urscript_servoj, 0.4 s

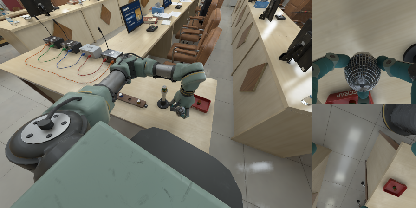R joints -15 131 29 110 -81 101 92, 380 -347 357, 0 0 -100, 0 100 0, 142, tips 0 -82 147, 71 41 147, -71 41 147. L joints 75 27 -79 117 -143 123 153, 413 81 91, 0 0 -100, -31 95 0, 44, tips 0 28 146, 27 -16 146, -26 -16 146. Torso joints 343. Base. Head 31 54. Camera 88 36 568, 50 31 -81, 52 -86 0
servoj([-0.2598, 2.2927, 0.5005, 1.9141, -1.4175, 1.7680, 1.6109]) # right
rq_move(0) # right
set_thumb([0.000, -0.082, 0.147]) # right
set_index([0.071, 0.041, 0.147]) # right
set_middle([-0.071, 0.041, 0.147]) # right
servoj([1.3172, 0.4726, -1.3801, 2.0456, -2.4958, 2.1531, 2.6738]) # left
rq_move(176) # left
set_thumb([0.000, 0.028, 0.146]) # left
set_index([0.027, -0.016, 0.146]) # left
set_middle([-0.026, -0.016, 0.146]) # left
set_torso([0.343])
set_base([0.000, 0.000, 0.0000])
set_head([0.5443, 0.9400])

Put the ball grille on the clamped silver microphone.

servoj([1.4951, 0.5848, -1.3075, 2.0174, -2.3538, 2.2649, 2.5808]) # left
rq_move(202) # left
set_thumb([0.000, 0.006, 0.137]) # left
set_index([-0.003, 0.001, 0.131]) # left
set_middle([0.001, 0.002, 0.131]) # left
set_base([0.000, 0.000, -0.0001])
